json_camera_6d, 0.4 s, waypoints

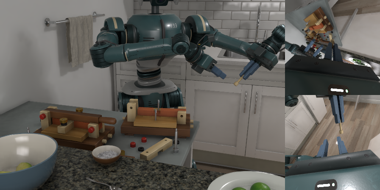R 298 -80 1215, 77 49 40, 28 29 -91, 30. L 389 -75 1205, -67 74 4, 56 55 -62, 6. Base. Camera 543, -1 -95 -31
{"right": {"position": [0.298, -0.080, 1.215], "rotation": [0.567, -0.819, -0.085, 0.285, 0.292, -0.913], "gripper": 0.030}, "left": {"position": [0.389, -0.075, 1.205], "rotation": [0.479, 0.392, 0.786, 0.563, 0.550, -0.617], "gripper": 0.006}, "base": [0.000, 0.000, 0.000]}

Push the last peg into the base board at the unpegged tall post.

{"right": {"position": [0.330, -0.075, 1.210], "rotation": [0.541, -0.834, -0.112, 0.272, 0.300, -0.914], "gripper": 0.030}, "left": {"position": [0.403, -0.090, 1.225], "rotation": [0.413, 0.424, 0.806, 0.553, 0.586, -0.591], "gripper": 0.000}, "base": [0.000, 0.000, 0.000]}
